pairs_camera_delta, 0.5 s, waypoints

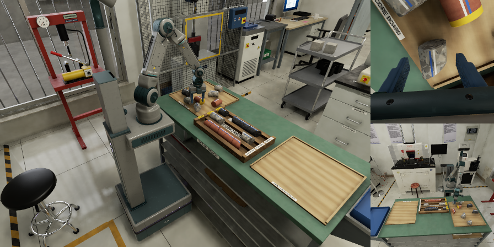R 86 -163 1541, 1 79 61, 97 -15 18, 68. Base. Camera 886, -1 -80 -60

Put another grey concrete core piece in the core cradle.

position x=+2 y=+34 z=+20 rotation rx=+0.0 ry=-0.6 rz=-0.4 | base forward=+0 left=+0 turn_left=+0.0
